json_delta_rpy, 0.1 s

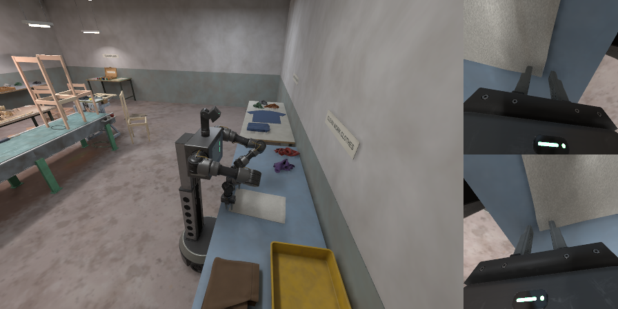R 268 -134 26, 7 0 -100, 100 -3 7, 33. L 278 129 26, 7 0 -100, -100 3 -7, 34. Base. Camera 516 -1231 1180, -18 84 -50, 97 22 2

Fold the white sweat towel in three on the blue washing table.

{"right": {"position": {"x": 0.0, "y": 0.0, "z": -1.0}}, "left": {"position": {"x": 0.0, "y": 0.0, "z": -1.0}}}
